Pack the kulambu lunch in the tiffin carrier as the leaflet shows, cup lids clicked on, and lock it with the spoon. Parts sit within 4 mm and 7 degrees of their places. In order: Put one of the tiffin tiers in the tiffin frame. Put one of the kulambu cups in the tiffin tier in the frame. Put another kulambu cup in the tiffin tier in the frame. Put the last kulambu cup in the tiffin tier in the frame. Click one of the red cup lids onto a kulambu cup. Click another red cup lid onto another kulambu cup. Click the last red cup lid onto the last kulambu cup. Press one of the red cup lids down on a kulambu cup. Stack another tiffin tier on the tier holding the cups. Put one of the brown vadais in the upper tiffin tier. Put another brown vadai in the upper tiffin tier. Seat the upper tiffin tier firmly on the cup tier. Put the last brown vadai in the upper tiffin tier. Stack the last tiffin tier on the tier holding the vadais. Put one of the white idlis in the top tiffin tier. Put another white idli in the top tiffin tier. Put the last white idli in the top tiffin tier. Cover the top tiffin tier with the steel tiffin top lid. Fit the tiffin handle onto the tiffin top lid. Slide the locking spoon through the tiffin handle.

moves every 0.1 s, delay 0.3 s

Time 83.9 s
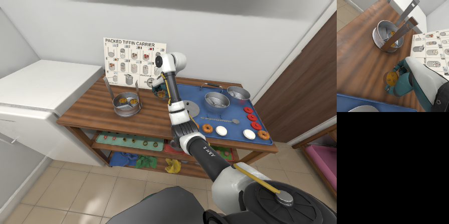C547 R494605377519598504406517529027t515517624i514575626m507545562r490542556l478542551e521597308 E475540

B483521500
R502500503
hold
hold
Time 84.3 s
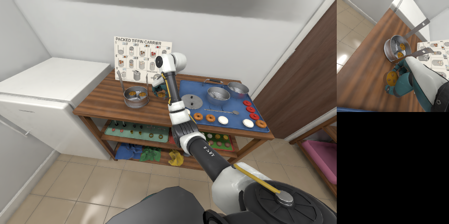C547 R495604379520598505406518529027t515517624i514575626m507545562r490542556l478542551e523597311 E475540

hold
hold
hold
hold
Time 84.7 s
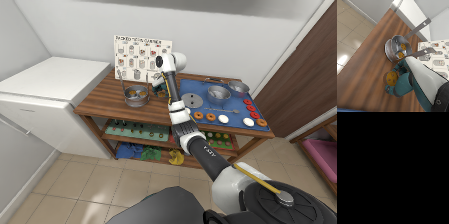C547 R495605379519598504406517529027t515517624i514575626m507545562r490542556l478542551e521596308 E475540

hold
hold
R500498499
hold
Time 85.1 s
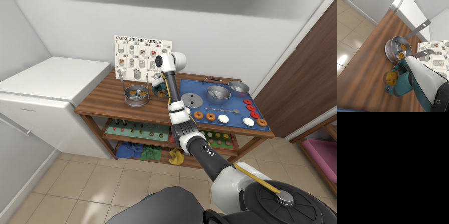C547 R495604378520598504406517529027t515517624i514575626m507545562r490542556l478542551e521597309 E475540

R495497496500501500500
R488496492500504500500
R483496487501509501500
R482497483501514501500
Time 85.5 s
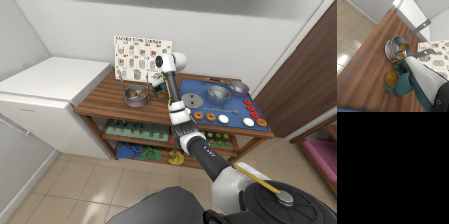C547 R495604378520598504406517530027t515517624i514575626m507545562r490542556l478542551e521597309 E475540

R483499482501516501500
R484499482501518501500
R485499484502518501500
R484499485502518500500
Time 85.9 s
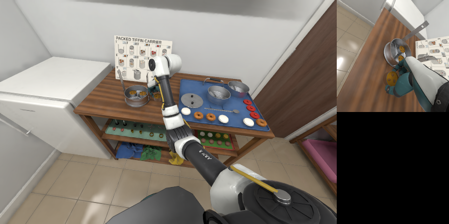C547 R488604373519598502411516543027t515517624i514575626m507545562r490542556l478542551e515600305 E475540

R479498486502517500500
R472497485501517500500
R467494490501511500500
R462492500500500500500
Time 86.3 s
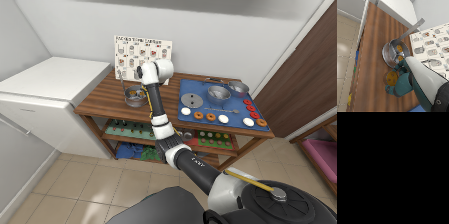C547 R483604368518598500423514563027t515517624i514575626m507545562r490542556l478542551e505604296 E475540

R465490509500490499500
R474492513499484499500
R481494515498482499500
R485494516499482499500
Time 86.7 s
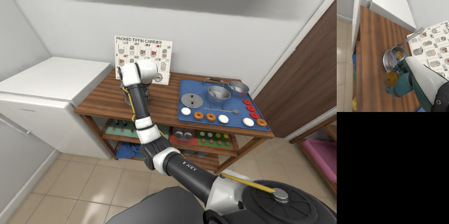C547 R468602366517598499432513572027t515517624i514575626m507545562r490542556l478542551e493600290 E475540

R486495517499482499500
R484497519499482500500
R485499520500485500500
R487501517500491500500
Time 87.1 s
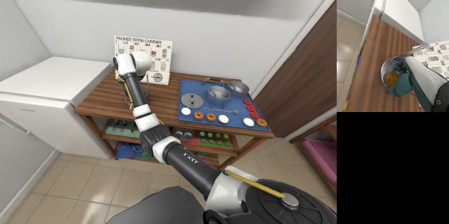C547 R460600372520598501416516552027t515517624i514575626m507545562r490542556l478542551e492591297 E475540

R491501512500496500500
hold
R499498500
hold
